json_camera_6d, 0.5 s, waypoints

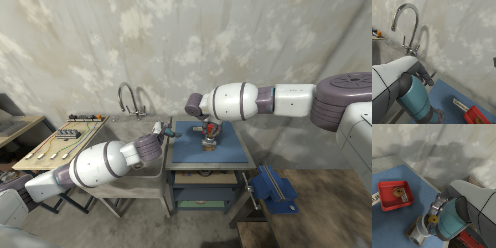R 148 59 750, -2 78 63, 98 -10 16, 16, tips 21 39 153, 34 75 154, 8 76 154. L -67 37 698, 62 11 77, 66 46 -59, 45, tips 21 -13 153, 21 -103 155, 9 -55 92. Camera 655, 0 -78 -62
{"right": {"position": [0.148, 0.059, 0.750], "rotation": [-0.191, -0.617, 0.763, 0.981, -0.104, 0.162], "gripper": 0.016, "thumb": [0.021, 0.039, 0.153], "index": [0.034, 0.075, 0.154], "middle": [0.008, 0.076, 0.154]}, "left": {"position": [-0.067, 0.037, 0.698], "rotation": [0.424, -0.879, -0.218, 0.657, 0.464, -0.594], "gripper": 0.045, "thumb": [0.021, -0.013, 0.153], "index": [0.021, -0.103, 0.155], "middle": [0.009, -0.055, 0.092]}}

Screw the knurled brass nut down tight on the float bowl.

{"right": {"position": [0.147, 0.059, 0.751], "rotation": [0.752, -0.399, 0.524, 0.659, 0.471, -0.587], "gripper": 0.002, "thumb": [0.023, 0.054, 0.148], "index": [0.032, 0.068, 0.152], "middle": [0.009, 0.070, 0.151]}, "left": {"position": [-0.067, 0.036, 0.698], "rotation": [0.423, -0.879, -0.219, 0.656, 0.464, -0.595], "gripper": 0.044, "thumb": [0.021, -0.014, 0.153], "index": [0.021, -0.103, 0.155], "middle": [0.009, -0.055, 0.092]}}
